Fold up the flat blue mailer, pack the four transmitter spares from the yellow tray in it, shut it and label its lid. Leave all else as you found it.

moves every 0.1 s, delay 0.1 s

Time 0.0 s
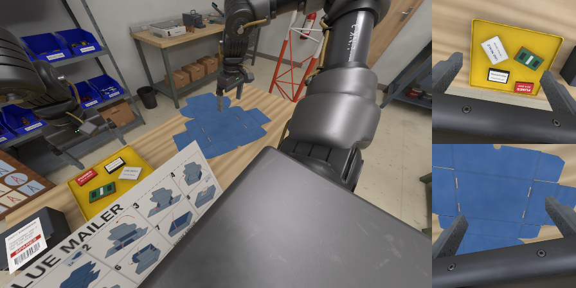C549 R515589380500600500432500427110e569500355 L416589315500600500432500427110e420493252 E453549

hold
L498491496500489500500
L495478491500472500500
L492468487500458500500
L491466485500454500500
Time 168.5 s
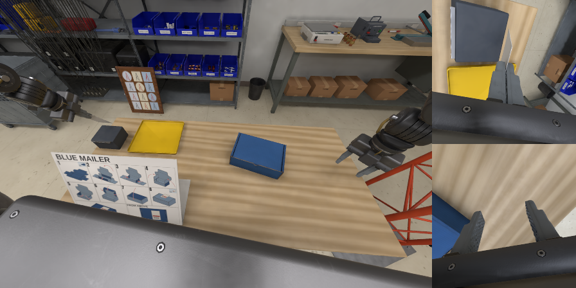C554 R620619309500600500564500423059e649527261 L354616376504589545508455589000e349548284 E510554

hold
hold
hold
L522498499501501500500
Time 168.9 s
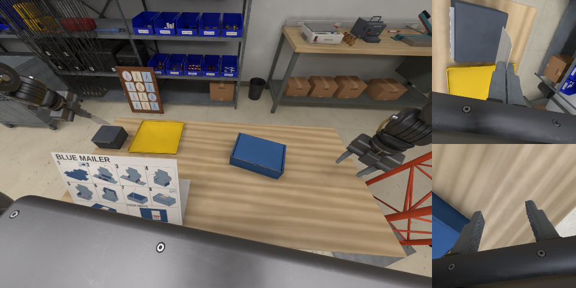C554 R620619309500600500564500423059e649527261 L354616376504589545508455589000e350548284 E510554

L545497499501502499500e502496502
L561496498501503500500e503494506
L562496498500503500500
L561497498500503500500
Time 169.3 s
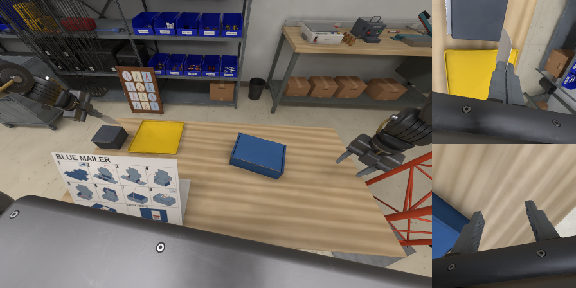C554 R620619309500600500564500423059e649526261 L371615376505589546510454588000e350547285 E510554

L560497498500503499500
L560498497500503499500
L559498497500503499500
L561498497e518487529
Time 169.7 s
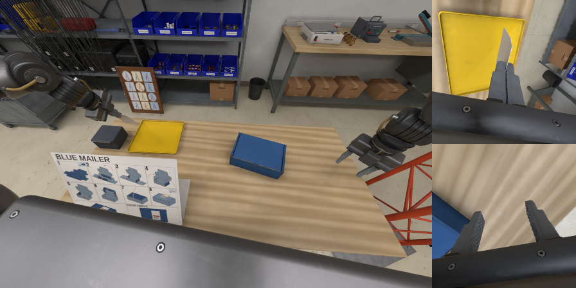C554 R620619309500600500564500423059e649526261 L393614374507589546513454588000e354545292 E510554

L561498496500503500500
L561498496
L560498495500503500500
L560499494501503499500
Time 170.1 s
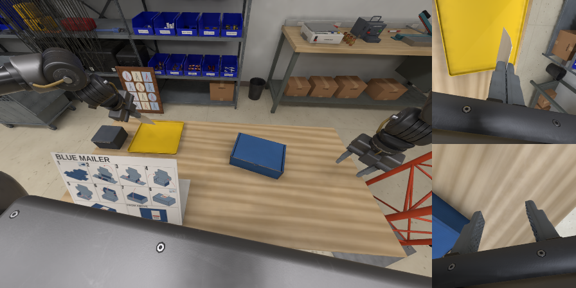C554 R620619309500600500564500423059e649526261 L417614373508588546515453587000e361540304 E510554

L559499494e535488535
L560499494501502500500
L561499493500503500500
L561500492500503500500
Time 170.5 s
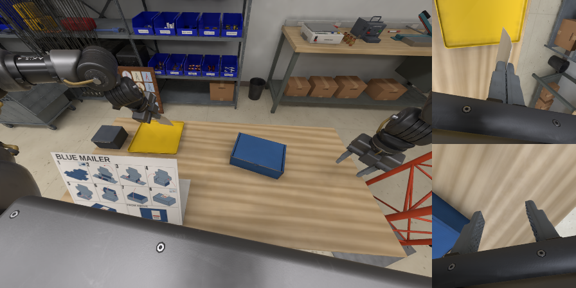C554 R620619309500600500564500423059e649526261 L439613371510588547518452586000e375536318 E510554

L560499492500503499500
L559500491e556490530
L559500491500502500500e558489527
L560500491501503500500e561489523
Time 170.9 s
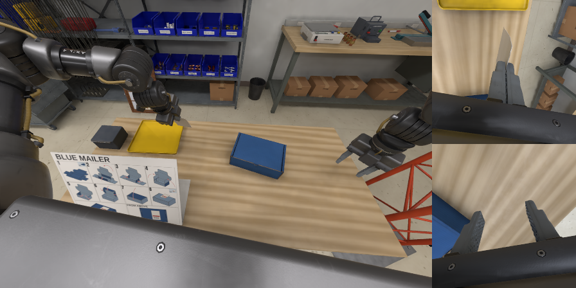C554 R620619309500600500564500423059e649526261 L462613367512588546520452585000e394533330 E510554

L559500491
L559501490500502500500
L559501490500502500500e565487510
L559501489500503500500e565486505
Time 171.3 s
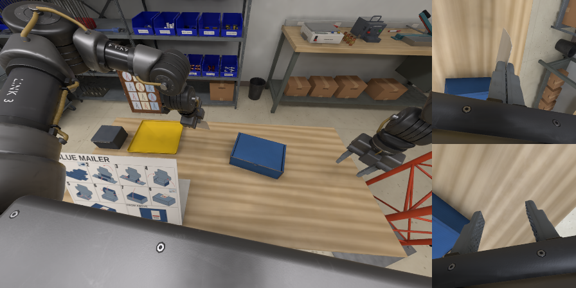C554 R620619309500600500564500423059e649526261 L485613364513588546523452585000e417530338 E510554

L559500490501503499500e563490501
L559501489
L559501489501502499500
L559502488501502500500
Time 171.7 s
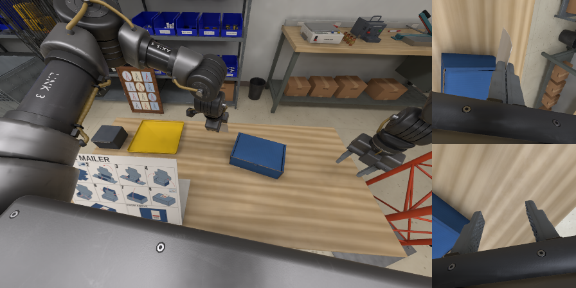C554 R620619309500600500564500423059e649526261 L507614360515587546525451584000e441526339 E510554

L558502488501502500500
L559502488500502500500e557504487
L559502488500502500500
L559502487501502499500
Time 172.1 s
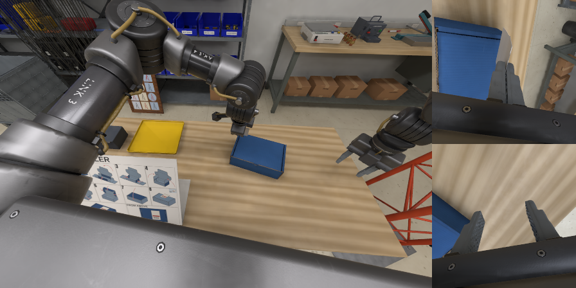C554 R620619309500600500564500423059e649526261 L530615355516587546528451583000e463528336 E510554

L558503486501502499500
L558503486501502499500
L554503487501502500500
L537502490
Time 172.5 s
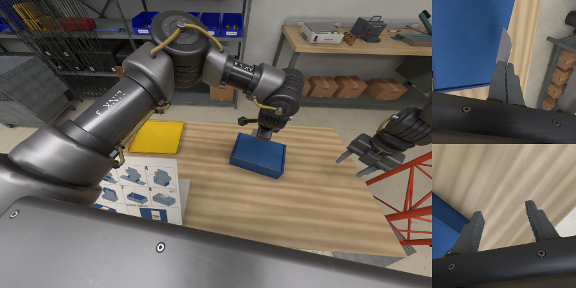C554 R620619309500600500564500423059e649526261 L552616350517587547530450582000e483532328 E510554

hold
L501499500
hold
hold
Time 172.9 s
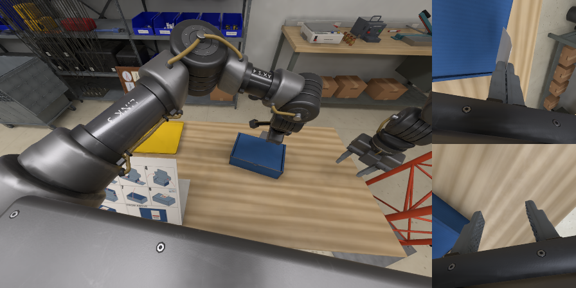C554 R620619309500600500564500423059e649526261 L559616348517587547530450581000e491534324 E510554

L500500500
L501501499e500497499
L498509500
L496516501
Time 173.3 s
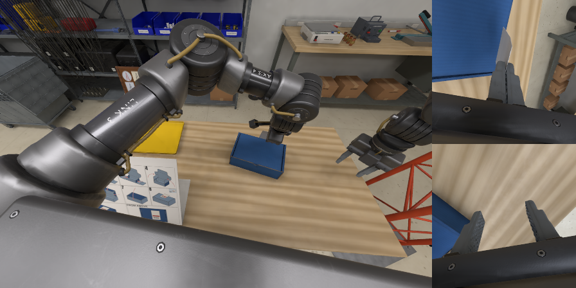C554 R620619309500600500564500423059e649526261 L559617348518587547530450581000e491534324 E510554

L496522501
L498522500
L497519494
L496516488
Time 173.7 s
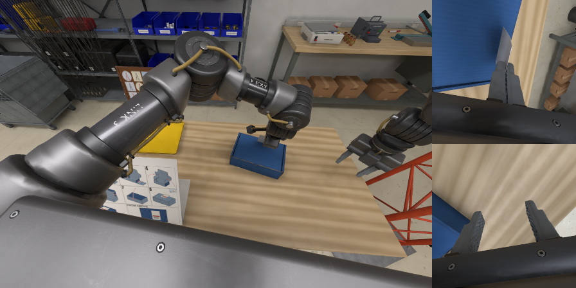C554 R620619309500600500564500423059e649526261 L558625348517587547530450581000e492538324 E510554

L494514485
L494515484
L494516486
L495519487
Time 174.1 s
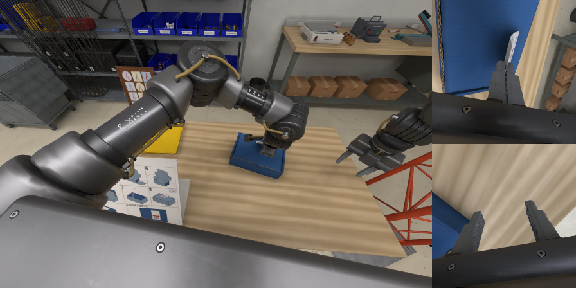C554 R620619309500600500564500423059e649526261 L556630343518586547530450581000e492542325 E510554

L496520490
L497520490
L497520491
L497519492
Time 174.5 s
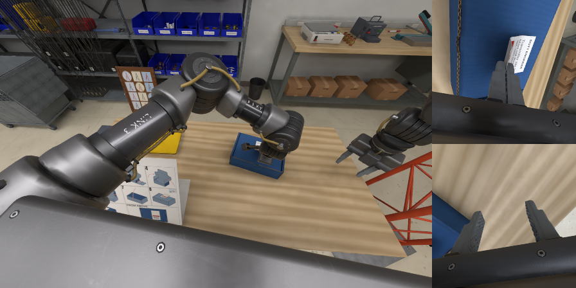C554 R620619309500600500564500423059e649526261 L554638339517587547530450581000e493547325 E510554

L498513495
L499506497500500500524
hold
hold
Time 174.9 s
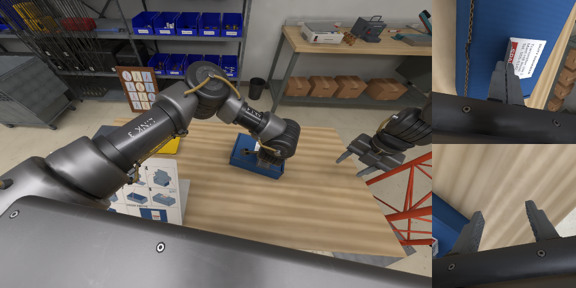C554 R620619309500600500564500423059e649526261 L554642337518586547530450581000e493551324 E510554

hold
hold
hold
L499498499500500500521
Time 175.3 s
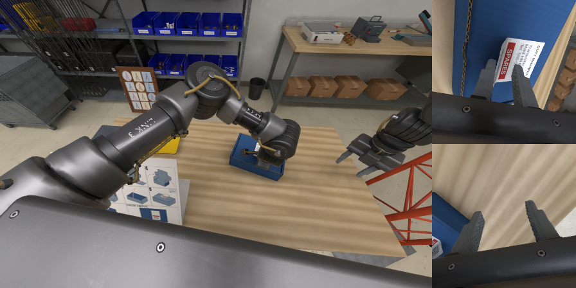C554 R620619309500600500564500423059e649526261 L554642337517586547530450581024e494551324 E510554

L496491491
L493486484500500500462
L495487488
L500493499
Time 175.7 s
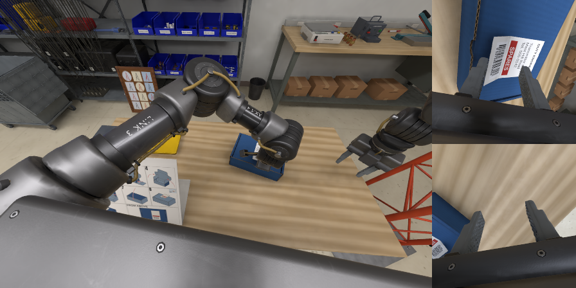C554 R620619309500600500564500423059e649526261 L552639333518586547530450581045e493549324 E510554

L503503509
R500500501 L505510513
L503512510
L502509505
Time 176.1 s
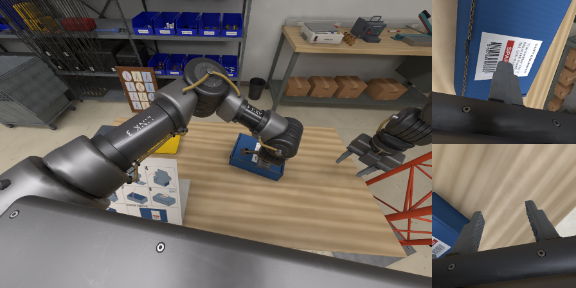C554 R620619309500600500564500423059e649526261 L553641336517587547530450581000e493549324 E510554

L500507501
L500509500
L500510500
L500509500e498513501
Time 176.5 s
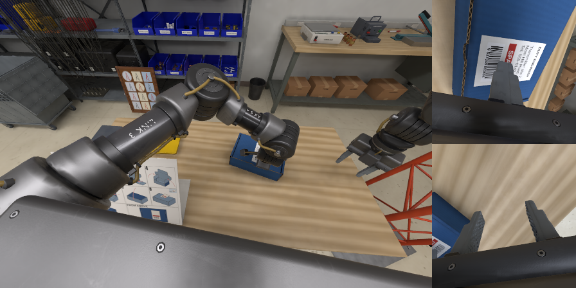C554 R620619310500600500564500423059e649526261 L554644337517587547530450581000e493552325 E510554

L500499500e496510502
L500490503e494502505
L506488517
L511493531
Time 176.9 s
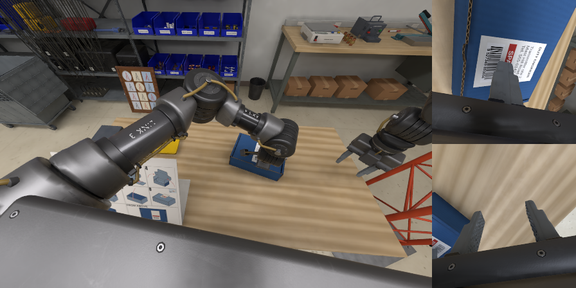C554 R620619309500600500564500423059e649526261 L554643338518587547530450581000e492555325 E510554

L510502528
L505507514
L501510502
L499507499
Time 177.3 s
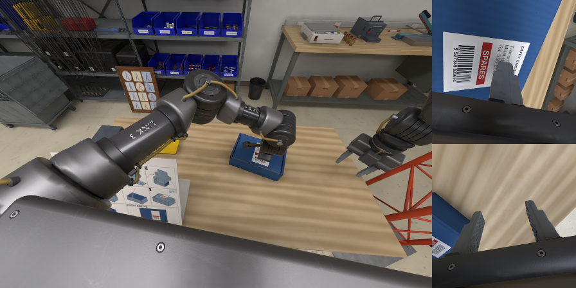C554 R620619309500600500564500423059e649526261 L557644346517587547530450581000e492556325 E510554

L499499499
L500491503
L506489518
L511494530
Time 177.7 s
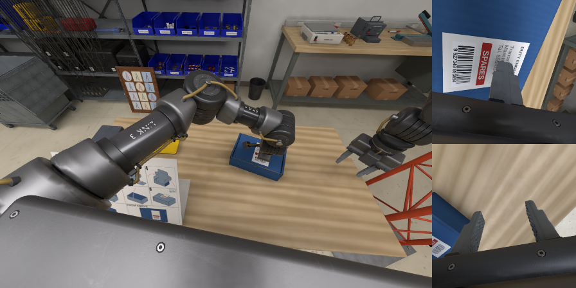C554 R620619310500600500564500423059e649526261 L557643347517586547530450581000e492556325 E510554

L510501527
L505507512
L501510502e500513499
L500508500e497512501
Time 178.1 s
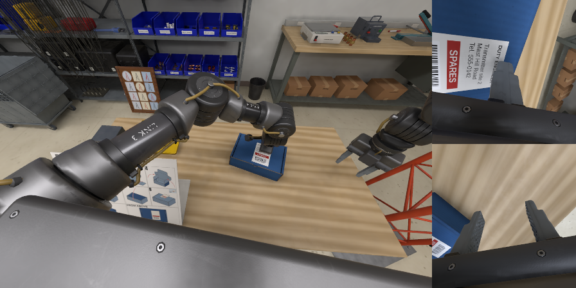C554 R620619309500600500564500423059e649526261 L560644355517587547530450581000e493557324 E510554

L499499500
L500491500
L500490500
hold
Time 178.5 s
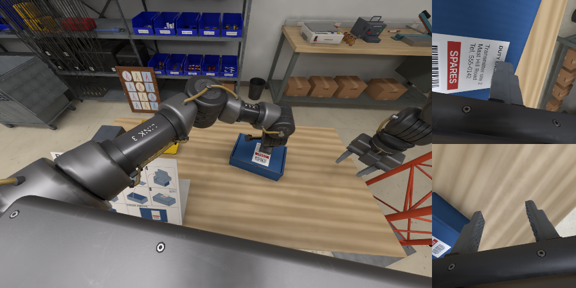C554 R620619309500600500564500423059e649526261 L560643355518586547530450581000e492559325 E510554

hold
hold
hold
hold
L493477499493500502519
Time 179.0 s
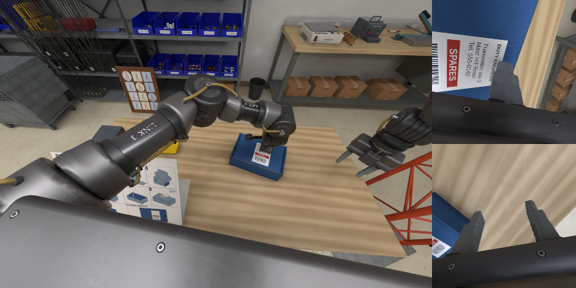C554 R620619309500600500564500423059e649526261 L560642355517586547530450581000e492558325 E510554

L485455499486501504535
L471444503483503506500
L459452506484506508528e471458515
L449462513487511509500e464455515
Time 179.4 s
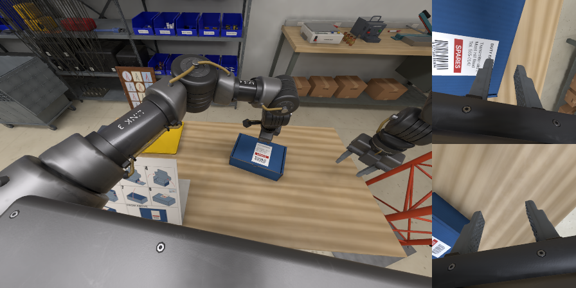C554 R620619310500600500564500423059e649526261 L553627355513594532535465587038e487549328 E510554

L443470517490515509506e459456514
L439480520492519508500e452466515
L441488520494519507500e454477513
L458494514497513504500
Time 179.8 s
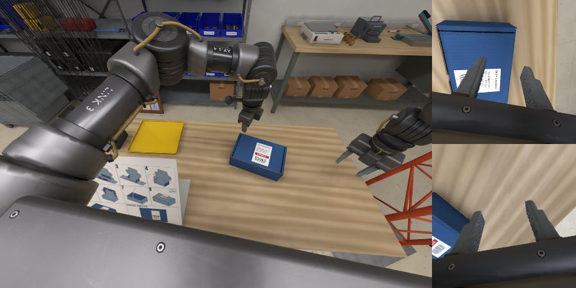C554 R620619310500600500564500423059e649526261 L532617362508598519555480581050e472533334 E510554

L482498506499506502500
hold
hold
hold
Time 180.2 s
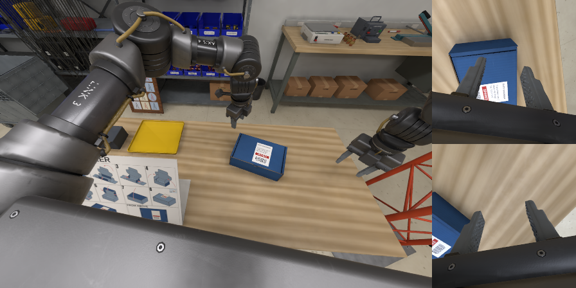C554 R620619309500600500564500423059e649526261 L525616364507598516563483576050e464530336 E510554

hold
hold
hold
hold
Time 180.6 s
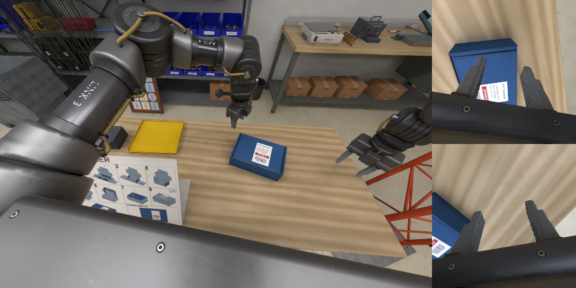C554 R620619309500600500564500423059e649526261 L525616364507598516562483576050e465530336 E510554

hold
hold
hold
hold
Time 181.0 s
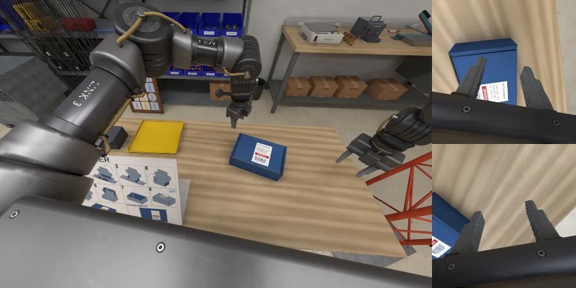C554 R620619309500600500564500423059e649526261 L525616365507598516562483576050e464530336 E510554

hold
hold
hold
hold
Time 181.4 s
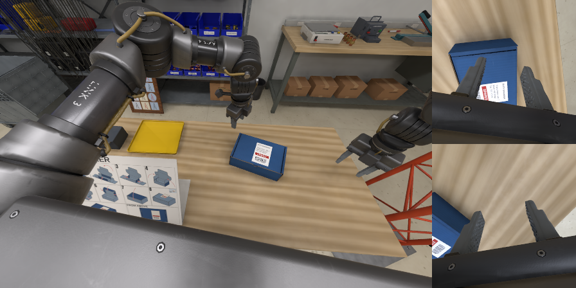C554 R620619309500600500564500423059e649526261 L525616365507598516562483576050e465530336 E510554

done
